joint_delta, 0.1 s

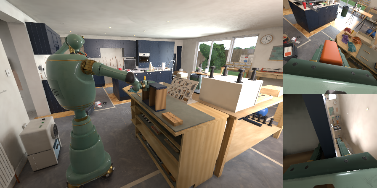R joints 62 65 -91 91 -7 -78 54, 580 -523 1109, 85 -53 1, -1 0 100, 46. L joints 26 87 23 110 109 -92 46, 443 494 1441, 88 2 -48, 1 -100 -2, 42. Torso joints 449. Base. Camera -559 -1092 1431, 80 51 -32, 54 -84 -1

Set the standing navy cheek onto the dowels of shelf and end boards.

R495506502515503489502500 L500499501501499499501490 B500500500
